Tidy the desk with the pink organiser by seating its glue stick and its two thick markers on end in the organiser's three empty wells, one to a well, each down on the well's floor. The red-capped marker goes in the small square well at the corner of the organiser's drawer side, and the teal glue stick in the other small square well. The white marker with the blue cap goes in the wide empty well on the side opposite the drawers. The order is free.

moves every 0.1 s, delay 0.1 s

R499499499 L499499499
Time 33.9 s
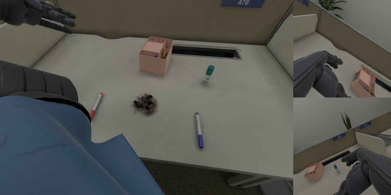C550 R572538267436553555565499576096t517487622i529606624m506607625r482607621e612569171 L446544350584550523540472413096t517513622i529394624m506393625r482393621e390582288

Lm500502500
Lm500519499r501511502
L500498499m500544486r504542495
Li500501500m500556464r505563468
Lm500543457r504553450
Lm500520468r501526456
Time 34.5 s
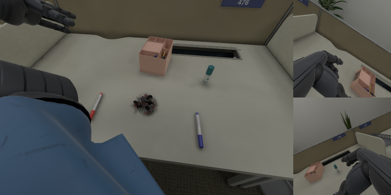C550 R572538267436553555565499576096t517487622i529606624m506607625r482607621e612569171 L446544350584550523540472413073t517513622i529395624m506451593r487455593e390582288

hold
Lm500502494r500501492
Li500501501m500500495r500499494
L507501502501502500500t500494502i499511502
L519503508501504501500t500489502i498517502
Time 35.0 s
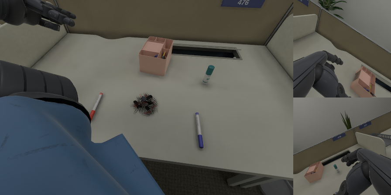C550 R572538267436553555565499576096t517487622i529606624m506607625r482607621e612569171 L447545351584550522539472412069t517512622i529398625m506456575r487460567e390582288

R500499499 L533506515501506502500t500488501i499514500
L545509520502509503500t500488500i499509499
L552512522502511503500t500490500i499509500
L556513523502511503500t500488500i499512500
L558513522503511503500t500487500i500505500
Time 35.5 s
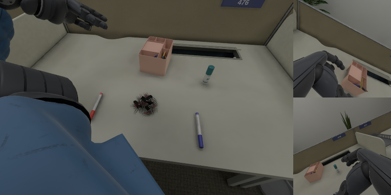C550 R572538267436553555565499576096t517487622i529606624m506607625r482607621e612569171 L472551361584554509525476406040t517494624i527419625m506456575r487460567e391575303

L559513521503512503500t500490500i500505500
L559513519503512503500t500496500i499506499e512470541
L559514518502512503500t501483497i498523495m500500497r500500498e516466542
L560515515502512503500t499500500i500501500m500500501r500500501e523465543
L560516512503513503500t500491499i499506499m500500499r500500499e527463541
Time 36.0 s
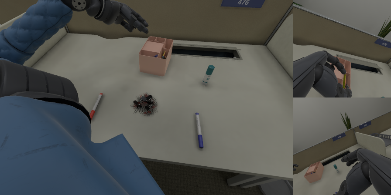C550 R572538267436553555565499576096t517487622i529606624m506607625r482607621e612569171 L504559371580559491503481402015t517477623i525436623m506456573r487460566e399559325

L560516507503513503500t499507501i501488502m500500502r500500501
L561517503503513503500
L561517498503513504500m500500501
L559518491503513504500
L558518485503513503500
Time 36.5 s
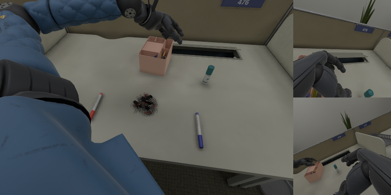C550 R572539267436553555565499576096t517487622i529606624m506607625r482607621e612569171 L537570371571565475479485403027t516483624i526424625m506456575r487460567e420539344

L558519482503514503500e558473523
Re500502502 L556520482503513503500e560481518
L551522483503512503500e560481513
L537521487502509502500e548485506
L520522492501504501500e530495503
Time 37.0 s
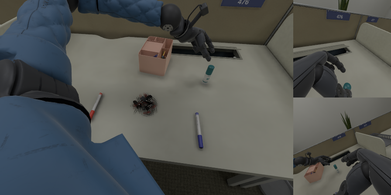C550 R572539267436553555565499576096t517487622i529606624m506607625r482607621e611569171 L563583363560571463458488410027t516484624i526424625m506456575r487460567e448527352

L507516497500501500500e516501502
L501506499
hold
L500497499
hold
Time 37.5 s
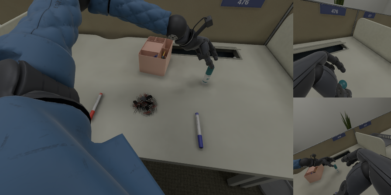C550 R572538267436553555565499576096t517487622i529606624m506607625r482607621e611569171 L565587362560571462458487410027t516484624i526424625m506456575r487460567e451527352

L500504500
L501511502e510501501
L501515502501500500500e511502501
L500513500e509503501
L499509499e507502501
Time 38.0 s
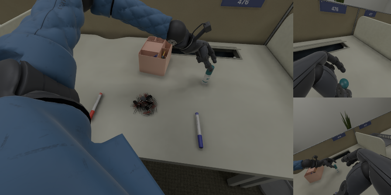C550 R572538267436553555565499576096t517487622i529606624m506607625r482607621e611569171 L566593363560571462458488410027t516484624i526424625m506456575r487460567e454528353

Re500500499 Le505500500
hold
Lt501498500
Lt501494500i500504500
hold
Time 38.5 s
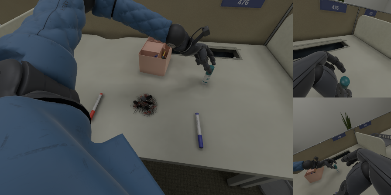C550 R572538267436553555565499576096t517487622i529606623m506607625r482607621e612569171 L566594363560571462458488410025t517482624i526425625m506456575r487460567e454528353

Lt500495500i500504500
Lt500496500i500504500
Lt500496500i500504500
L499499499t500496500i500504500
Lt500496500i500504500
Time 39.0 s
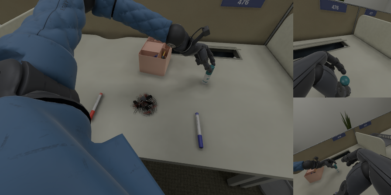C550 R572538267436553555565499576096t517487622i529606623m506607625r482607621e612569171 L566594363560571463458488410015t517475624i526431625m506456575r487460567e454528353

Lt500496500i500504500
Lt500496500i500504500
Lt500496500i500504500
Lt500498499i500501499
Lt500494498i499505498m500500498r500500498
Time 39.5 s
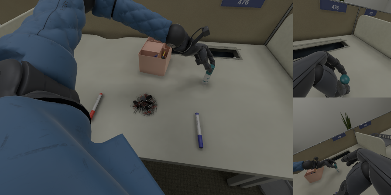C550 R572538267436553555565499576096t517487622i529606623m506607625r482607621e612569171 L566594363560571462458488410010t517472624i525435625m506456575r487460567e454528353

Lt501492498i500506498m500500497r500500497
Lt501493498
Lm500500497r500500497
Li499507499m500500497r500500497
Lm500500497
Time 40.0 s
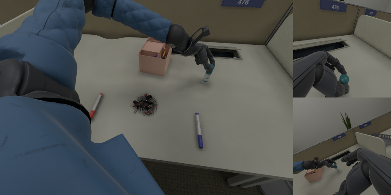C550 R572538267436553555565499576096t517487622i529606623m506607625r482607621e612569171 L566594363560571462458488410009t516470623i525435624m506456571r487460562e454528353

Lm500500497r500500497
hold
Lm500500497r500499497
hold
L499497498t502494499m500500497r500499498
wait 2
